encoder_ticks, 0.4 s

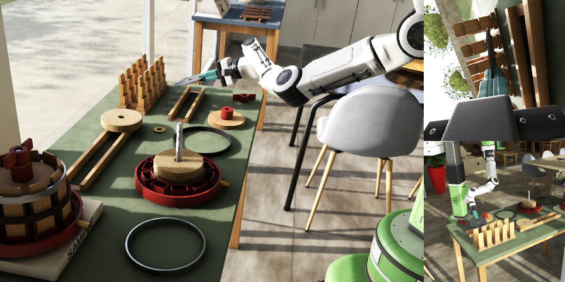R joints 60 50 56 64 21 -62 21, 475 -754 106, 58 -72 -38, -24 30 -93, 3. Torso joints 460. Base. Camera 1296 647 692, -47 -75 -47, -86 50 7
2726,2622,2681,2772,2287,1342,2281,3,460,0,0,2048

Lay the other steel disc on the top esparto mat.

2552,2532,2745,3045,2377,1148,2303,0,460,0,0,2048
